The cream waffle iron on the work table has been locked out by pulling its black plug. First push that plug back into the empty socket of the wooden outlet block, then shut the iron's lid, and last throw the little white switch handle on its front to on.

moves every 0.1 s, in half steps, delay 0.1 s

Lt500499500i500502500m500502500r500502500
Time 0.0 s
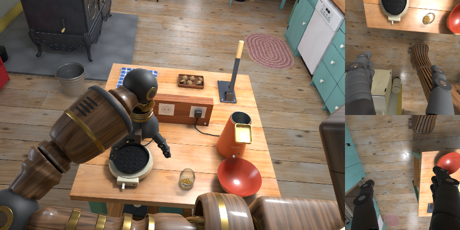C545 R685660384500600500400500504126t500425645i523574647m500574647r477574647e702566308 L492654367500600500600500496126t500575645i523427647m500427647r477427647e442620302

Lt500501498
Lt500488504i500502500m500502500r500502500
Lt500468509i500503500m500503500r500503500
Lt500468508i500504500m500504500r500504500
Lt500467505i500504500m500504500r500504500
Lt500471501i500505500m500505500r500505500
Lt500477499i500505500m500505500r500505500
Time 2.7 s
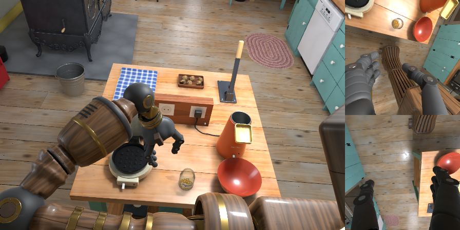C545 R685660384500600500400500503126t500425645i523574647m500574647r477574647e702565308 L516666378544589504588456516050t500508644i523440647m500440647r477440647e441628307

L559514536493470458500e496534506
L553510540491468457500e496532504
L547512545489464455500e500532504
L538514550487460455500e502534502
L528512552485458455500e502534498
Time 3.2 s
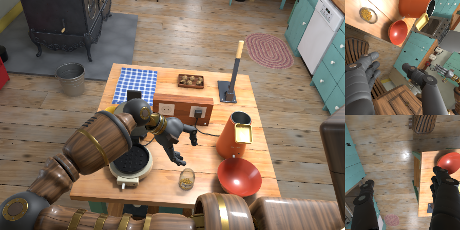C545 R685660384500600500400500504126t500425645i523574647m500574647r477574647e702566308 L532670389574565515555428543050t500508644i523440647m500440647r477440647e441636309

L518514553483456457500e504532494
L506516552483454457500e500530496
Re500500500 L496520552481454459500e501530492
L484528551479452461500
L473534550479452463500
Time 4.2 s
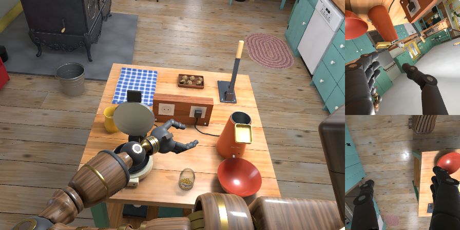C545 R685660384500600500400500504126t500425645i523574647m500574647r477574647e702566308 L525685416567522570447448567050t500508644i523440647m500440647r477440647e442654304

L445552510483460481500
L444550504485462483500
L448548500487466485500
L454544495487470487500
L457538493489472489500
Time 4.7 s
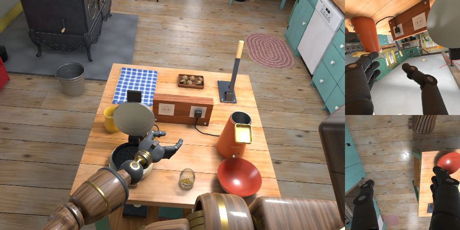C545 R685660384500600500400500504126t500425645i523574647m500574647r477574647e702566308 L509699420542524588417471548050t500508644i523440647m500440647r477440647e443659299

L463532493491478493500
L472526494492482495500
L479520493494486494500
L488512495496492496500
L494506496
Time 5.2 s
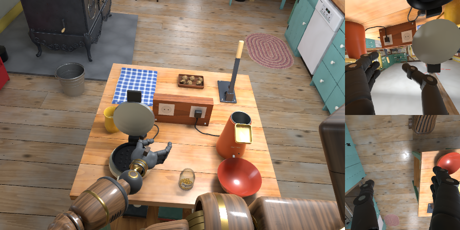C545 R685660384500600500400500504126t500425645i523574647m500574647r477574647e702566308 L500708418526528592407481532050t500508644i523440647m500440647r477440647e443660296

hold
hold
hold
hold
L500498504502494498500
L503498508504490494500
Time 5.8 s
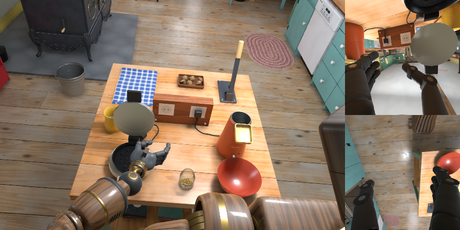C545 R685660384500600500400500504126t500425645i523574647m500574647r477574647e702566308 L499709418524529593406482530050t500508644i523440647m500440647r477440647e443659296

L505500512505486488500
L505502518505480482500
L508502522505474480500
L510502523507472479500
L510502525506472477500
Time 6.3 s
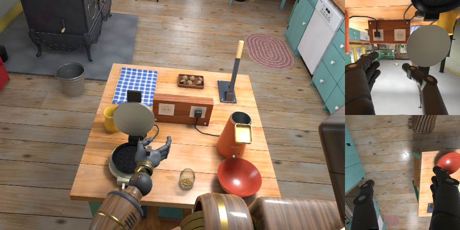C545 R685660384500600500400500504126t500425645i523574647m500574647r477574647e702566308 L500709423510522597401496511050t500508644i523440647m500440647r477440647e457689288

L510502525506472476500
L510502523506472477500
L508502524506472477500
L508502526506472477500
L508502526506472477500
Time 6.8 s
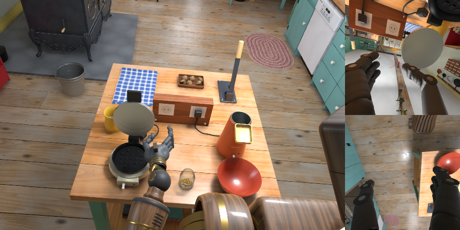C545 R685660384500600500400500504126t500425645i523574647m500574647r477574647e702566308 L502710430488516598403518485050t500508644i523440647m500440647r477440647e487715290

L508502526506472477500
L508502524506472477500
L508502524506472476500
L508500526506472476500
L508500526506472477500
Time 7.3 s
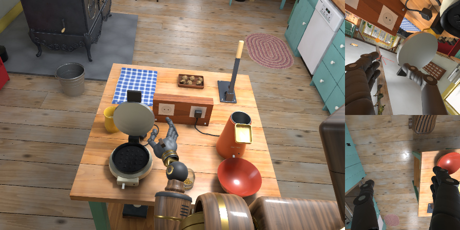C545 R685660384500600500400500504126t500425645i523574647m500574647r477574647e702566308 L503710437465516592417541462050t500508644i523440647m500440647r477440647e514725300

L508500526506472477500
L508502526506472477500
L506500526506472477500
L506500526504472478500
L508500526504472478500
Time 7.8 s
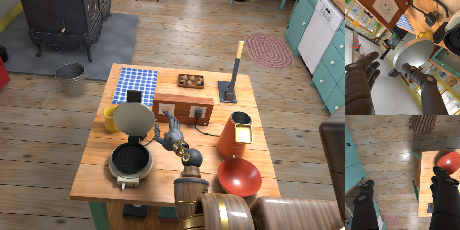C545 R685660384500600500400500504126t500425645i523574647m500574647r477574647e702566308 L505711444445520581441559445050t500508644i523440647m500440647r477440647e533725313

L508500526506472477500
L506500528506472477500
L506500528506472476500
L506500526506472476500
L506500526506472477500
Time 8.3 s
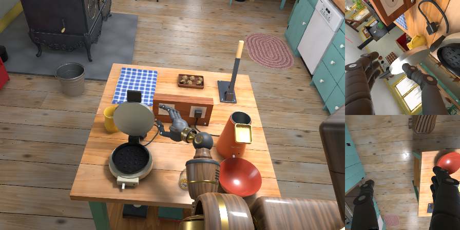C545 R685660384500600500400500504126t500425645i523574647m500574647r477574647e702566308 L507711451431530566472573438050t500508644i523440647m500440647r477440647e543720330

L506500526506472477500
L506500528504472476500
L506500528504472476500
L504500526506472477500
L504500526506474477500
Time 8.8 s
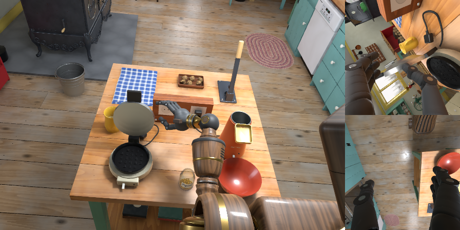C545 R685660384500600500400500504126t500425645i523574647m500574647r477574647e702566308 L508712459423543547507579439050t500508644i523440647m500440647r477440647e546710347

R500498498 L502500526506474476500
L502500526506472476500
L500500526506472476500
L500502528506472476500
L498502528504472476500
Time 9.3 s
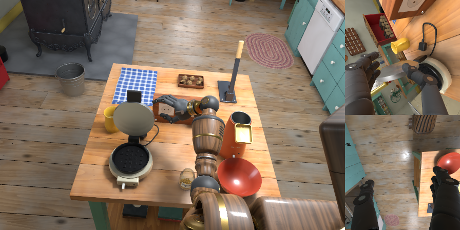C545 R685660384500600500400500504126t500425645i523574647m500574647r477574647e702566308 L508713466424558530540577451050t500508644i523440647m500440647r477440647e544697363

L498502526504474476500
L492506527506474477500
L484508527506474477500
L471512518505482484500
L458520507503492492500
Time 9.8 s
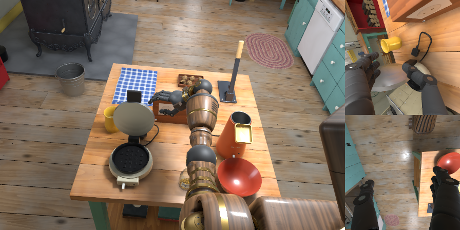C545 R685660384500600500400500504126t500425645i523574647m500574647r477574647e702566308 L506715473432572515566569468050t500508644i523440647m500440647r477440647e539677378

L462520501
L474510502
L488506501
hold
hold
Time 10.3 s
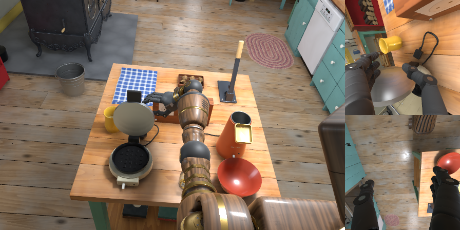C545 R685660384500600500400500504126t500425645i523574647m500574647r477574647e702566308 L498719474433573514568567470050t500508644i523440647m500440647r477440647e534674380

hold
L501500492
L503498484
L504496472
L503492460
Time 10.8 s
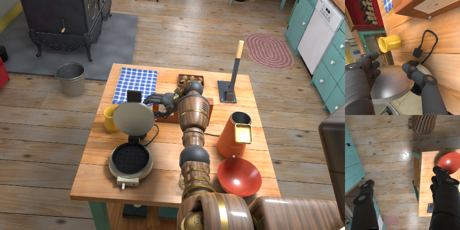C545 R685660384500600500400500504126t500425645i523574647m500574647r477574647e702566308 L499719471433573514568567470050t500508644i523440647m500440647r477440647e534678378

L503492454
L501490452r500502500
L499490450r500504500
L499494452r500505499
L499496460r500505499
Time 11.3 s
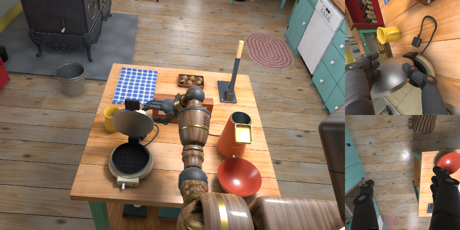C545 R685660384500600500400500504126t500425645i523574647m500574647r477574647e702566308 L499716459434573515568567470050t500508644i523440647m500440647r477441647e534693368

L498498470
L499500482r500501501
L499500490r500498502
L500498502
L499496514498500498500r500496501
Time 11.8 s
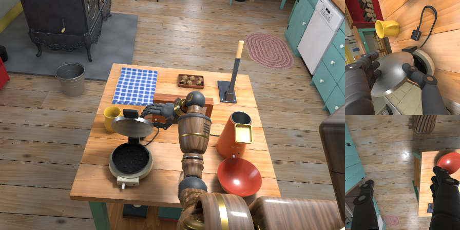C545 R685660384500600500400500504126t500425645i523574647m500574647r477574647e702566308 L499716453433573514568567470050t500508644i523440647m500440647r477442647e534699363

L494500526493502488500
L488506535489506479500r500499499
L486508535486510475500r500501499
L486510531486510475500
L486510531486510475500
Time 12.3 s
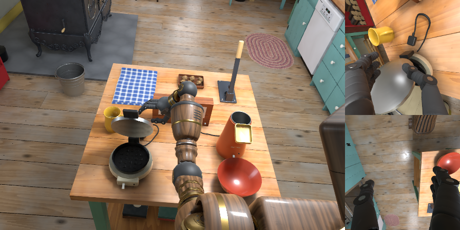C545 R685660384500600500400500504126t500425645i523574647m500574647r477574647e702566308 L497718461446584510575553460050t500508644i523440647m500440647r477441647e529690371

L488506529486508475500
L491504521489506479500
L495504512493504486500
L496502506
L498498502502502498500
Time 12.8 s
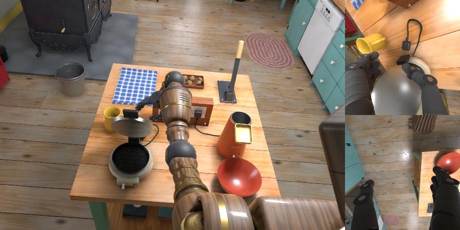C545 R685660384500600500400500504126t500425645i523574647m500574647r477574647e702566308 L495720467462592503580535451050t500508644i523440647m500440647r477441647e523674380

hold
L500500498500500500500
hold
hold
R500500500
R500508500e500508500 L500506500e500506500
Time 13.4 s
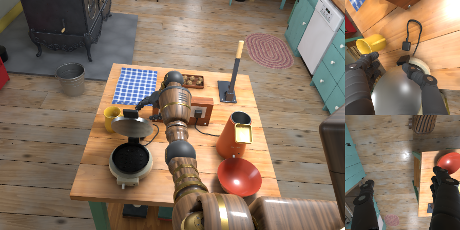C545 R685660384500600500400500504126t500425645i523574647m500574647r477574647e702566308 L495720467462593503580534451050t500508644i523440647m500440647r477441647e522674380

R500522498e500522500 L500522500e500522500
R500536498e500536500 L500536500e500536500
R500548500e502544502 L500548500e500542500
R500552500e504546504 L500552500e500544498
R500546500e502542502 L500544500e500542500
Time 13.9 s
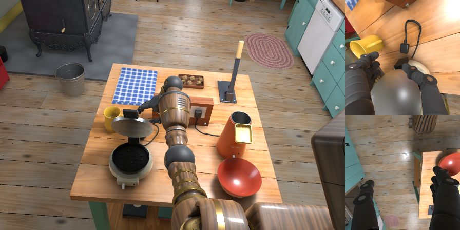C545 R685668384500600500400500503126t500425645i523574647m500574647r477574647e702573309 L495728467462593503580534451050t500508644i523440647m500440647r477441647e522681380

R500540498e500540500 L500540500e500540500
R500538498e500540500 L500538498e500540500
R500536498e498538498 L500536498e500540500
R500538500e498538500 L500538500e500540500
R500534500e498538498 L500534500e500540500
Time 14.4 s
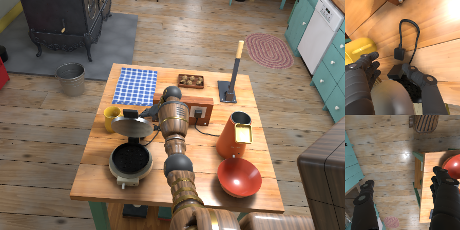C545 R685680384500600500400500503126t500425645i523574647m500574647r477574647e703585309 L495740467462593503580535451050t500508644i523440647m500440647r477441647e522693379

R500520500e496530494 L500520500e500534500
hold
hold
hold
L500502498
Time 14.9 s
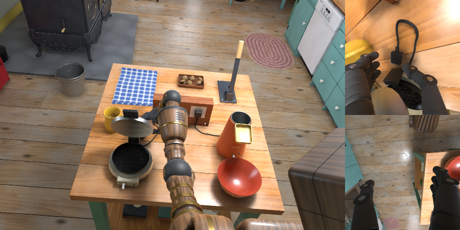C545 R685685384500600500400500504126t500425645i523574647m500574647r477574647e702591308 L495745467462592504580535451050t500508644i523440647m500440647r477441647e522699380

R500502500
L498506500
L496516498
L492526497
L490538497502500500500
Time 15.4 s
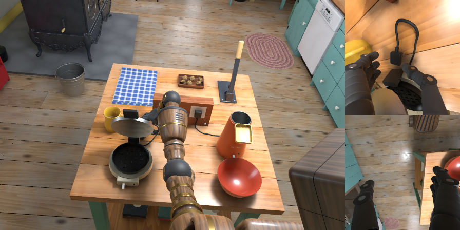C545 R685685384500600500400500504126t500425645i523574647m500574647r477574647e702591308 L495747467462593503580535451050t500508644i523440647m500440647r477441647e522699379

L488542497
L490538499
L492528499
L494520498
L496512498
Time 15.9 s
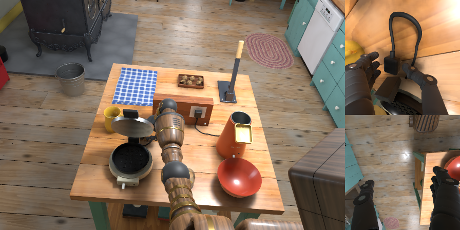C545 R685685384500600500400500504126t500425645i523574647m500574647r477574647e702591308 L492757466462592504580535451050t500508644i523440647m500440647r477441647e521701378

L498504498
hold
hold
L502498500
L502496502
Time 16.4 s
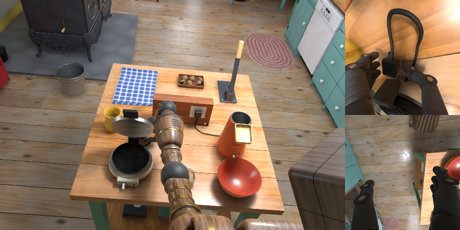C545 R685685384500600500400500504126t500425645i523574647m500574647r477574647e702591308 L491759466462593504580535451050t500508644i523440647m500440647r477441647e520701378

hold
hold
hold
Lt500488493i500515501m500515501r500517501
Li500518501m500518501r500518501
Li500516500m500516500r500516500
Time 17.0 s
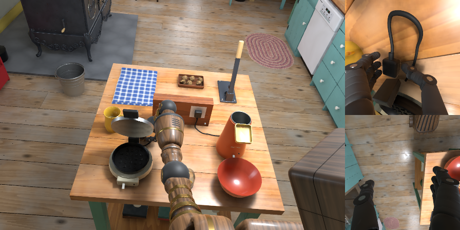C545 R685685384500600500400500504126t500425645i523574647m500574647r477574647e702591308 L491758466462593504580535451038t500503641i523447648m500447648r477449647e521701379

Lt500491494i500513499m500514499r500514499
Lt500487491i500515499m500518499r500518499
Lt500483489i500519498m500520498r500520498
Li500520498m500520498r500520498
Li500519497
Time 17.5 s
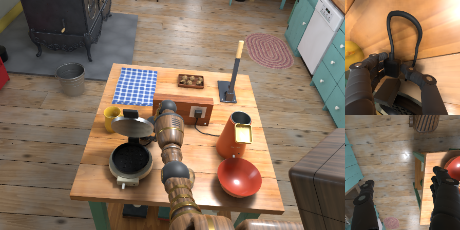C545 R685685384500600500400500504126t500425645i523574647m500574647r477574647e702591308 L491758466462592504580535451031t500503641i523462647m500455647r477456647e521701379

Li500516497
hold
hold
L502494500500504502500t500497499i500506499m500506499r500506499
L504486502500508506500t500486493i500513498m500513499r500513499
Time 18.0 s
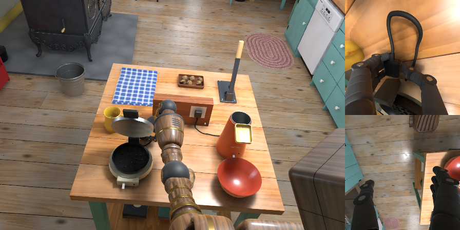C545 R685685384500600500400500504126t500425645i523574647m500574647r477574647e702591308 L491758466462592504580535451031t500504641i523465646m500455647r477457647e521701379

L508472505501512510500t500476484i500518496m500519498r500519497
L515462507501518516500t500474483m500518498r500517498
L519464511501526520500
L521474511501530520500t500476484i500515497m500517498
L521482513501530520500t500477485i500514497m500516498
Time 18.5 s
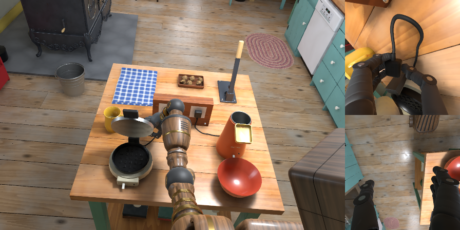C545 R685685384500600500400500504126t500425645i523574647m500574647r477574647e702591308 L495750469452587513564545438030t500505642i523468646m500457647r477458647e525706376

L519488515502530522500t500478486m500515498r500515498
L519488515501532520500
L517490513501532520500i500513497r500514498
L515490511501532520500
L515490509501532518500i500513498m500514499
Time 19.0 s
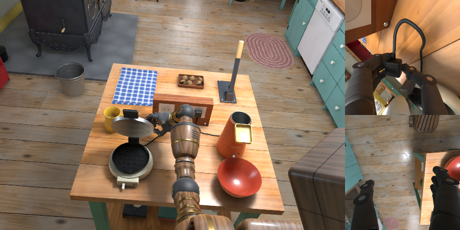C545 R685685384500600500400500504126t500425645i523574647m500574647r477574647e702591308 L500747473442576530533555424030t500505642i523467646m500457647r477458647e531714371

L513492509501532516500
L511494507501532518500
L511494507501532518500
L510496505501532516500
L508496505503532516500
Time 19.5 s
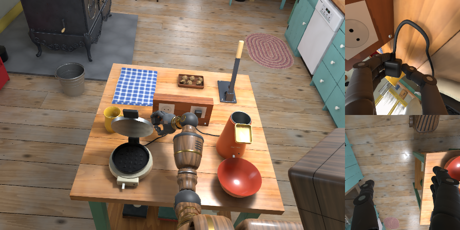C545 R685685384500600500400500504126t500425645i523574647m500574647r477574647e702591308 L503745476443566549498559419030t500505642i523467646m500457647r477458647e533723364

L506496504503534516500
L504496504501534516500
L504496504501532516500
L504498502503532514500
L504498502505534514500
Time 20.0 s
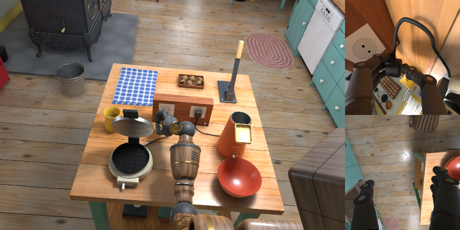C545 R685685384500600500400500504126t500425645i523574647m500574647r477574647e702591308 L505744477452557567464557426030t500505642i523467646m500457647r477458647e531730356

L504498502505534516500
L504498502505532516500
L502498502507532516500
L502498504507532518500
L502498502507530518500
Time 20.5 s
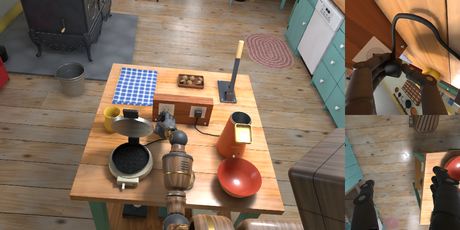C545 R685685384500600500400500504126t500425645i523574647m500574647r477574647e702591308 L506743478468547582434552445030t500505642i523467646m500457647r477458647e524736348

L504496502509530517500
L504496504511530519500
L506498504511528521500
L506498506514526523500
L506496506514524523500
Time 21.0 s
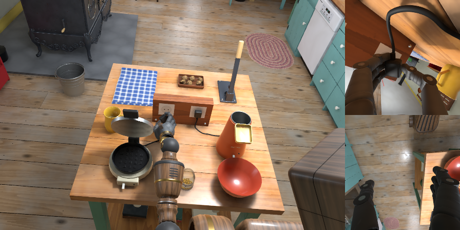C545 R685685384500600500400500504126t500425645i523574647m500574647r477574647e702591308 L508742480485534593413540471030t500505642i523467646m500457647r477458647e517739342

L508496505514522525500
L511494507516520527500
L511494509516518527500
L513492509516516529500
L513492511516514529500
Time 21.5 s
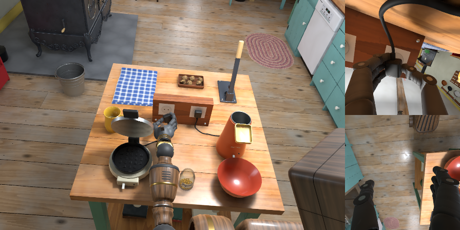C545 R685685384500600500400500504126t500425645i523574647m500574647r477574647e702591308 L511741482497518598402519493030t500505642i523467646m500457647r477458647e514740340

L513494509516514527500t500477485i500513498
L508494505511510519500
L504496504507506512500
L502498502504504506500
hold
